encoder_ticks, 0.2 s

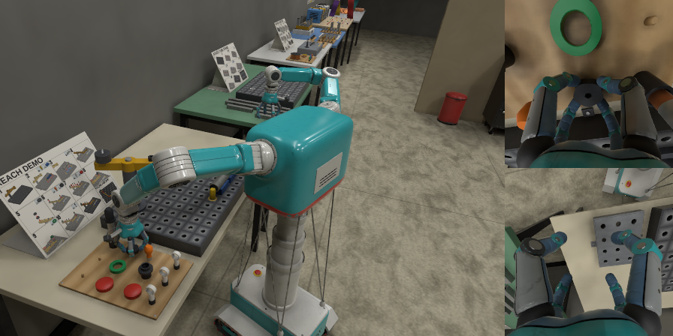R joints 84 83 -65 119 105 -92 -1, 395 -315 180, 0 1 -100, 54 84 1, 80, tips 0 -47 123, 47 0 123, 0 47 123, -47 0 123. L joints 65 114 -103 110 -81 47 58, 263 597 -18, 1 1 -100, 59 81 1, 37, tips 0 24 123, 25 0 123, 0 -27 123, -25 0 123. Torso joints 380. Base. Camera -593 1094 868, 52 -69 -50, -77 -63 7
3007,2988,1307,3400,3245,999,2034,80,0,-47,123,47,0,123,0,47,123,-47,0,123,2786,3343,873,3296,1130,2580,2703,37,0,24,123,25,0,123,0,-27,123,-25,0,123,380,0,0,2048

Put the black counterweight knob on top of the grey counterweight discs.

3007,2988,1307,3400,3245,999,2034,80,0,-47,123,47,0,123,0,47,123,-47,0,123,2785,3343,873,3295,1130,2580,2703,21,0,9,117,5,0,114,0,-6,114,-6,0,114,380,0,0,2048
